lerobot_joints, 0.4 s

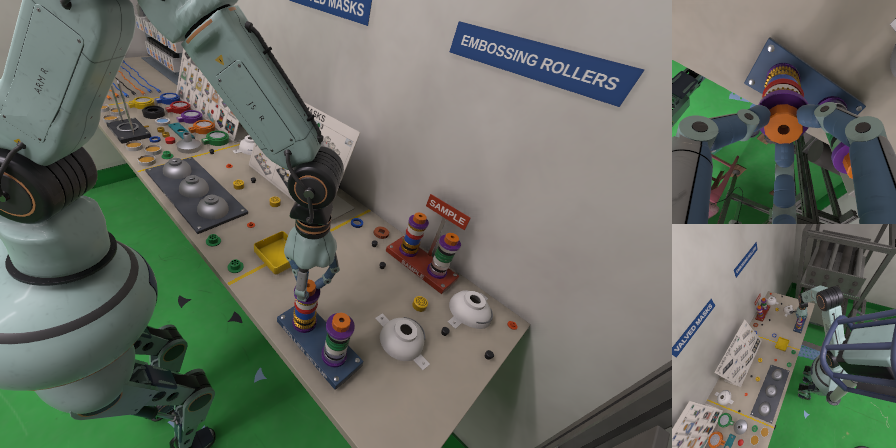R joints 48 22 114 8 38 33, 287 -329 154, 0 -1 -100, 6 -100 1, 27, tips 0 -22 146, 19 10 146, -19 11 146. Torso joints 288. Base. Camera -3 -640 678, 57 51 -65, 73 -67 11
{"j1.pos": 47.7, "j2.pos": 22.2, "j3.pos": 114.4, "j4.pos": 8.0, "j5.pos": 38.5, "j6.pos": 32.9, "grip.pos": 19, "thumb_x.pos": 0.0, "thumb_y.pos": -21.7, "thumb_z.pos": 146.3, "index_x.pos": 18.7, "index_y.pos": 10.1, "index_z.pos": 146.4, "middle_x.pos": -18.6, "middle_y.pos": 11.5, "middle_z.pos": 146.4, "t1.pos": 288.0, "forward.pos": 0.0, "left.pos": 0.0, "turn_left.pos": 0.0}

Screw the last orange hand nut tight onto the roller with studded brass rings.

{"j1.pos": 47.9, "j2.pos": 22.0, "j3.pos": 114.5, "j4.pos": 8.0, "j5.pos": 38.4, "j6.pos": 82.4, "grip.pos": 9, "thumb_x.pos": 0.0, "thumb_y.pos": -7.9, "thumb_z.pos": 140.9, "index_x.pos": -0.1, "index_y.pos": 2.0, "index_z.pos": 136.5, "middle_x.pos": -3.7, "middle_y.pos": -1.6, "middle_z.pos": 136.4, "t1.pos": 288.0, "forward.pos": 0.0, "left.pos": -0.1, "turn_left.pos": 0.0}
